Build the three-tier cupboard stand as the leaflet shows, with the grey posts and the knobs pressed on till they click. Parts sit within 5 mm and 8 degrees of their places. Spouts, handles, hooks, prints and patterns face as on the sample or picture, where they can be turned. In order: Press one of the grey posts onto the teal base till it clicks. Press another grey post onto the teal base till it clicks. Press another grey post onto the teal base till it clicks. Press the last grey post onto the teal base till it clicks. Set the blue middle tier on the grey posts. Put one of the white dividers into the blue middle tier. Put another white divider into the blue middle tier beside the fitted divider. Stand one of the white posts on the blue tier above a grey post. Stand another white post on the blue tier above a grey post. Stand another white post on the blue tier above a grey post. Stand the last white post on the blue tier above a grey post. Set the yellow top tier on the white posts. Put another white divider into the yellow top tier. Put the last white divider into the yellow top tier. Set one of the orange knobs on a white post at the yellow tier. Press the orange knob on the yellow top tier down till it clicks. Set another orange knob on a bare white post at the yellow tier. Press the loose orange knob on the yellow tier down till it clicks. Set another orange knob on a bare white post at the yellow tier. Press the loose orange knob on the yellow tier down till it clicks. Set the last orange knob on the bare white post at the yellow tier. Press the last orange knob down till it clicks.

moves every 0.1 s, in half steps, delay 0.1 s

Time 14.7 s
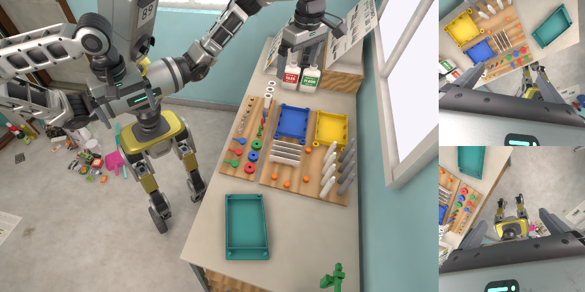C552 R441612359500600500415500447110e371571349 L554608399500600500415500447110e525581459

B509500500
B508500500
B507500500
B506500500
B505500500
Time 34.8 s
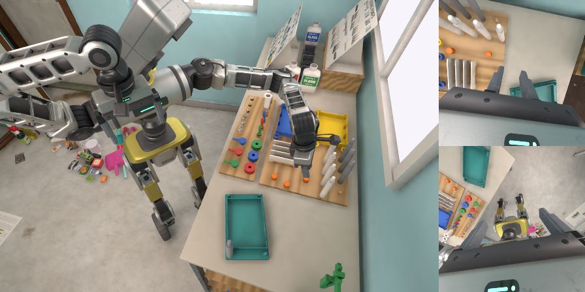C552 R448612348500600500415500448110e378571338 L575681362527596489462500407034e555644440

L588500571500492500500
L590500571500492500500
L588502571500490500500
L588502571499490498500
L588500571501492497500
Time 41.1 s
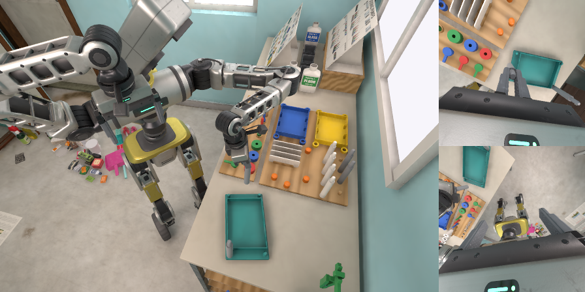C552 R448612348500600500415500447110e378571338 L515682365530595500499501400012e551629411

L435540478498496501500e470510430
L459548486e478522455
L478544493
L492526496
hold
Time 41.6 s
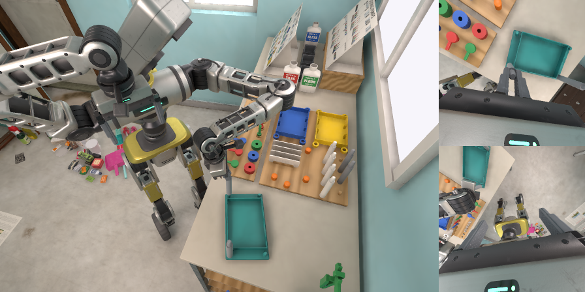C552 R448612348500600500415500448110e378571338 L503691361530595500502500400012e546632400

hold
L500500500
L500502500
L500508500502500499500
L502516499
L502520499
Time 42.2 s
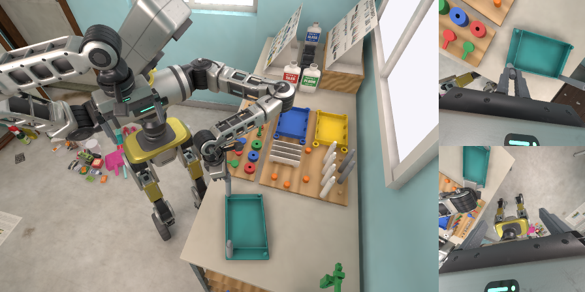C552 R448612348500600500415500447110e378571338 L503694360530595501502500400012e546634400

L500520500
L500522500
L500526500
L501526502
L499522503
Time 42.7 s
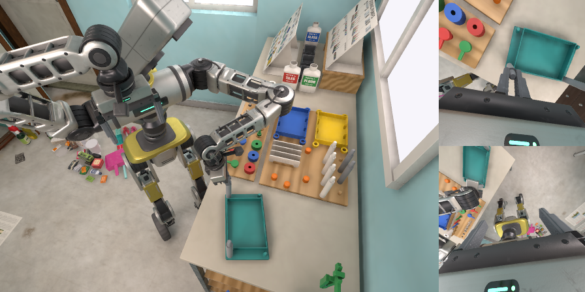C552 R448612348500600500415500447110e378571338 L503700361530595501502501400012e546637399

L501524502
L501532502
L501538502
L501542502
hold
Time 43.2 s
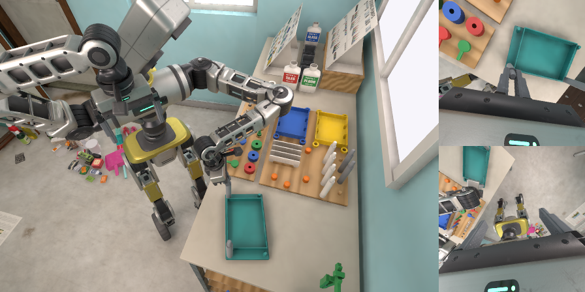C552 R448612348500600500415500447110e378571338 L503700361531595500502500400012e546637399

hold
L501532502
L500522500
L500518500
hold
hold
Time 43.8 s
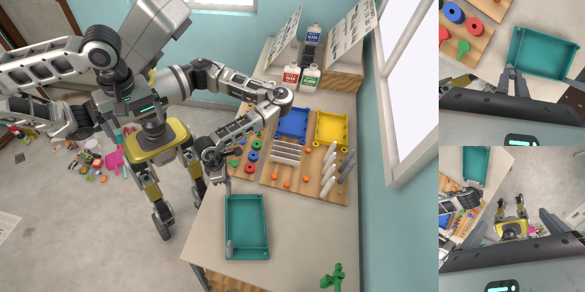C552 R448612348500600500415500448110e378571338 L503700361531595500502500400012e546637399

hold
L500506500
L500496500
L499494498
hold
hold
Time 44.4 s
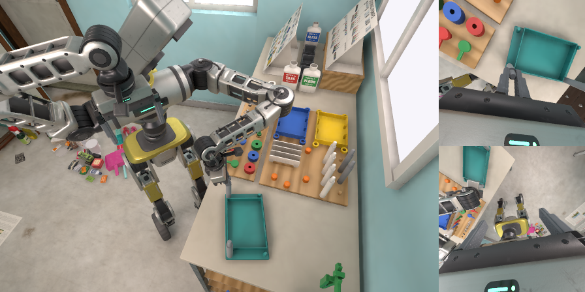C552 R448612348500600500415500447110e378571338 L503700361530595501502500400012e546637399

hold
L500498500501500502517
hold
hold
hold
hold
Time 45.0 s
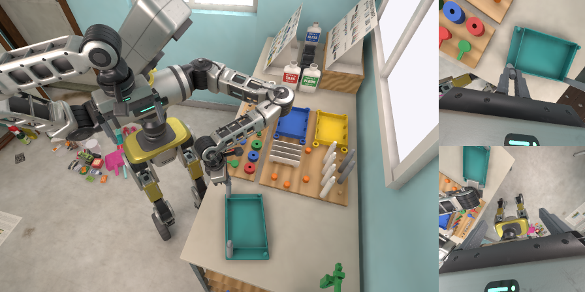C552 R448612348500600500415500447110e378571338 L503700361530595501502500400012e546637400

hold
hold
hold
L500496500
L500472500e499478498
L502444499500500500505
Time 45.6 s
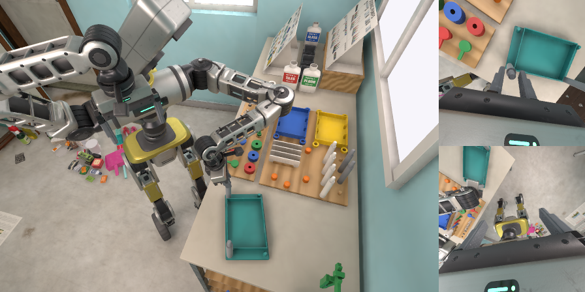C552 R448612348500600500415500447110e378571338 L503699360530595501502501400029e546637400

L509428501
L522428503
L547444507502502499500
L569464510502504499500
L591482513500504500500
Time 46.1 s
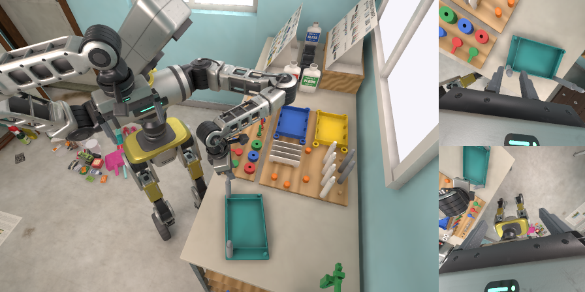C552 R448612348500600500415500448110e378571338 L510682361530595501501501400034e550627409

L604494513500504500500
L609500515500504500500e522504590
L609502515500504500500e513500580
L606502514499506498500
L606500514
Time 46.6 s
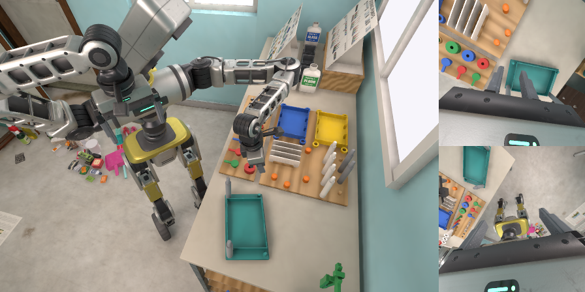C552 R448612348500600500415500448110e378571338 L535680365529596500498501400034e555628427

L609498515500504500500
L609500515500504500500
L609502515499506498500
L608502513499506498500
L608500513500504500500e498498520
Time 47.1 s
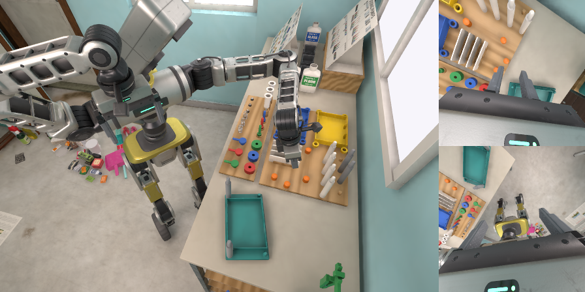C552 R448612348500600500415500447110e378572338 L567681369529596498493501400034e555631443

L606500514500504500500e499494509
L607500516500506500500
L609500515
L608500513499504498500
L606502512499506498500
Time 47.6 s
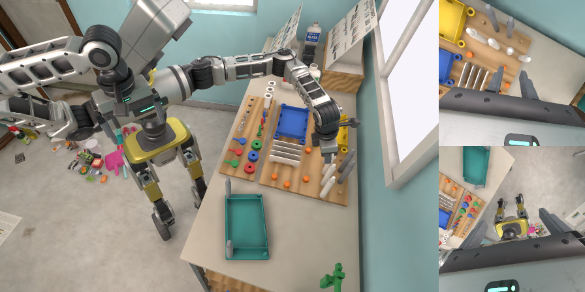C552 R448612348500600500415500448110e378571338 L593681373528596498489501401034e555630443

L592512510
L577526509499504498500
L553536505
L532538502
L514526497
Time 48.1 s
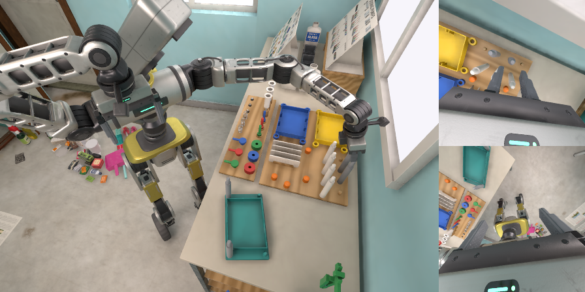C552 R448612348500600500415500447110e378571338 L616686377529596496486500401034e555633435

hold
hold
hold
L502514499
L506530498
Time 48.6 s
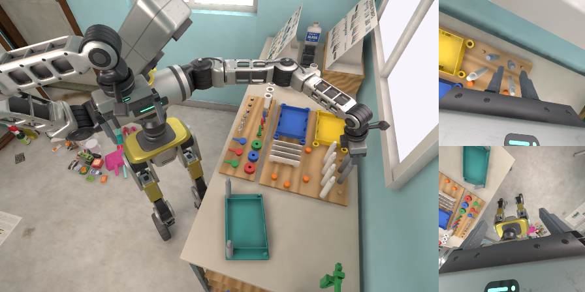C552 R448612348500600500415500447110e378571338 L618689376530595496486500401034e555634434

L508542497e500510487
L508542497e501508485
L508536497
L506526498500502500500
L502514499
